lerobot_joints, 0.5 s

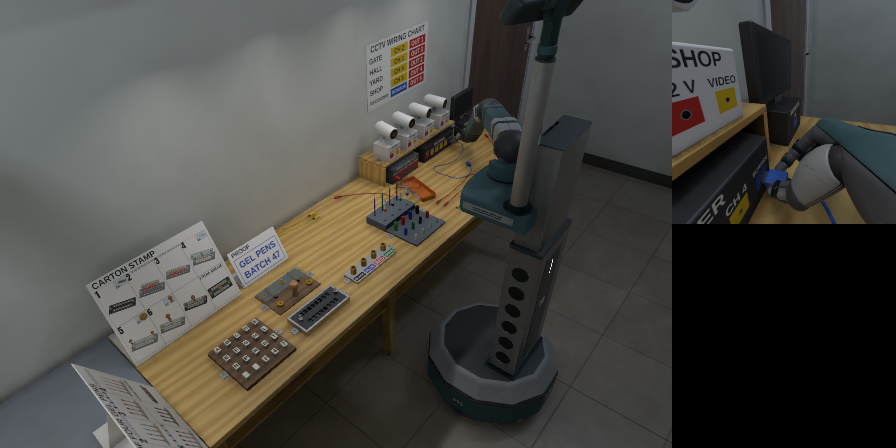R joints 50 87 51 -16 54, 601 -596 42, 70 -7 -71, -1 -100 9, 5, tips 13 33 124, 16 61 126, 7 45 63. Torso joints 719. Base. Camera -535 1490 1243, 56 -58 -59, -75 -66 -6
{"j1.pos": 50.3, "j2.pos": 86.6, "j3.pos": 50.8, "j4.pos": -16.3, "j5.pos": 54.1, "grip.pos": 5, "thumb_x.pos": 13.0, "thumb_y.pos": 33.2, "thumb_z.pos": 124.2, "index_x.pos": 16.1, "index_y.pos": 61.1, "index_z.pos": 125.8, "middle_x.pos": 6.8, "middle_y.pos": 45.0, "middle_z.pos": 62.6, "t1.pos": 718.7, "forward.pos": 0.0, "left.pos": 0.0, "turn_left.pos": 0.0}

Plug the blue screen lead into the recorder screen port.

{"j1.pos": 50.1, "j2.pos": 86.5, "j3.pos": 49.0, "j4.pos": -11.0, "j5.pos": 58.8, "grip.pos": 0, "thumb_x.pos": 15.5, "thumb_y.pos": 49.8, "thumb_z.pos": 118.4, "index_x.pos": 18.2, "index_y.pos": 44.4, "index_z.pos": 119.8, "middle_x.pos": 6.7, "middle_y.pos": 44.6, "middle_z.pos": 63.2, "t1.pos": 718.6, "forward.pos": 0.1, "left.pos": 0.0, "turn_left.pos": 0.0}
